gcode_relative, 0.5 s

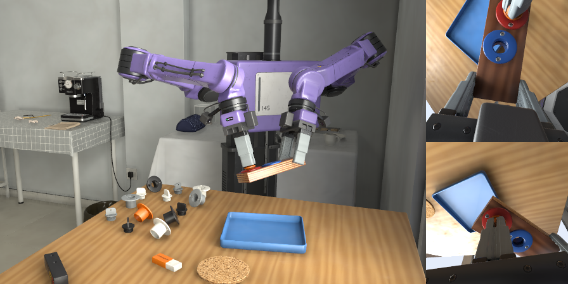R 518 -301 146, 30 17 -94, -73 67 -11, 3. L 523 -184 140, 29 -34 -89, -95 -2 -30, 63. Camera 1406 -712 406, -92 33 -21, 34 94 0

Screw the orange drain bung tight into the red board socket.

T1 G91 G1 X-0.1 Y0.0 Z0.5 A4.5 B3.1 C-14.6 S0.0
T2 G91 G1 X-2.0 Y-0.5 Z-1.1 A-0.4 B-0.1 C1.2 S53.4
